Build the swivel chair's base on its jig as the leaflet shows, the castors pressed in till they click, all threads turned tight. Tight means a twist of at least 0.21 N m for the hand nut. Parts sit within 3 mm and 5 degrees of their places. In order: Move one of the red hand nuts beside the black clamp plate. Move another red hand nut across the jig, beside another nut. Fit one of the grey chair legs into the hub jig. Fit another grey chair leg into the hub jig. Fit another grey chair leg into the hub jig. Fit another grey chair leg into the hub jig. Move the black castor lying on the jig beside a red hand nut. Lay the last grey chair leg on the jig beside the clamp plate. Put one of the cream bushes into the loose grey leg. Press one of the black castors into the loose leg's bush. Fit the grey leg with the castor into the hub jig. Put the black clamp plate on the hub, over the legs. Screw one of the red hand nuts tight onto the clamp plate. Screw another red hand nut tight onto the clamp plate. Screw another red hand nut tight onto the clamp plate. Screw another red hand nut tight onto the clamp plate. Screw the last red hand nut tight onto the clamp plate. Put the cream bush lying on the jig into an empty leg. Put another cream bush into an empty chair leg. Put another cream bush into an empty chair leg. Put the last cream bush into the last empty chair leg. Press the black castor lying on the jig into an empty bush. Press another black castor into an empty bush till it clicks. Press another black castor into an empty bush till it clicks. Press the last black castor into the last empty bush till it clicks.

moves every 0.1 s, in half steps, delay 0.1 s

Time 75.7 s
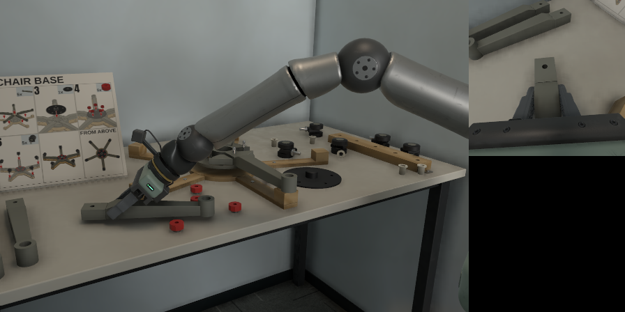C518 R437601472423564495494500600036e562523460

R538428542
R552426553498498499500
R559428566498496499500
R565436571
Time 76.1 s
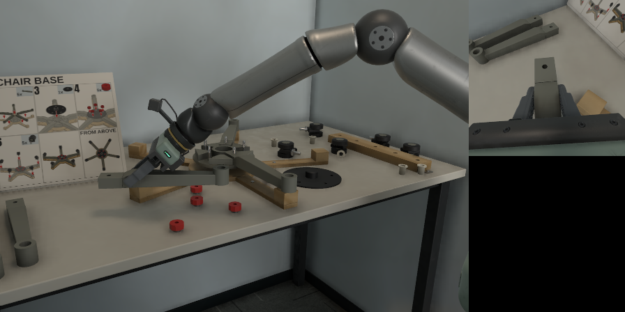C518 R448585484423564494492500600036e571509466

R571454576501496498500
R576472580501496498500
R579488586498496499500
R581496587498494499500
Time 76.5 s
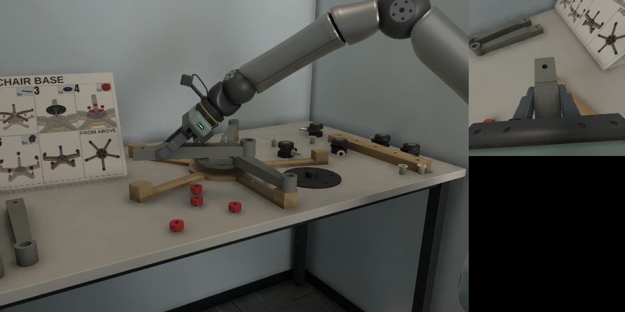C518 R464578501424564492489500599036e584499477

R582500588
R582500588500496500500
R582500588500494500500
R581500587
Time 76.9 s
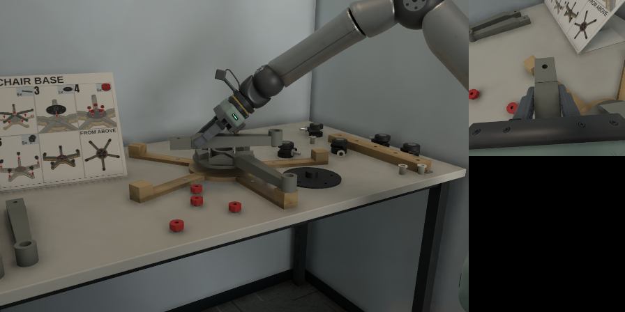C518 R482578521424564489485500599036e596496488

R583500587498496499500
R583500587501496498500
R582500588501496498500
R581500587500496500500
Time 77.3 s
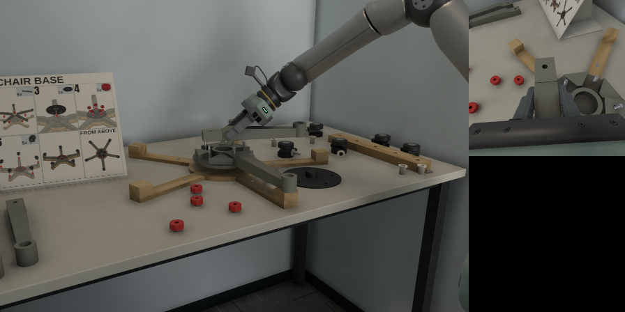C518 R501578540425564487482499598036e605496496

R579502586498496499500
R575504582500496500500
R559514563500496500500
R541522544
